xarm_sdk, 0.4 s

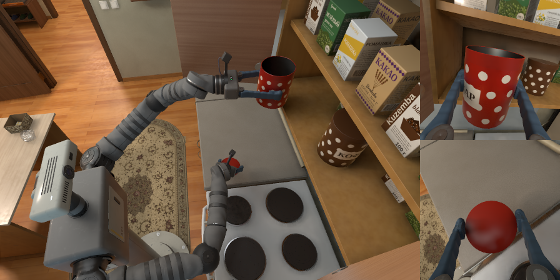R 636 204 969, 38 53 -76, 81 -58 0, 109. L 742 133 1555, 97 -26 0, -26 -97 0, 101. Camera 412 -389 2040, 12 59 -80, 97 -25 -4
right.set_servo_cartesian([636.2, 203.7, 968.6, 179.9, -40.7, 54.5])
right.set_gripper_position(749)
left.set_servo_cartesian([741.9, 132.8, 1554.7, 141.4, -89.8, 23.8])
left.set_gripper_position(689)

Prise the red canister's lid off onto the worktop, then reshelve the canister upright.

right.set_servo_cartesian([642.0, 221.8, 902.6, 179.9, -40.7, 54.5])
right.set_gripper_position(682)
left.set_servo_cartesian([807.3, 116.2, 1546.6, 140.5, -89.9, 25.8])
left.set_gripper_position(626)
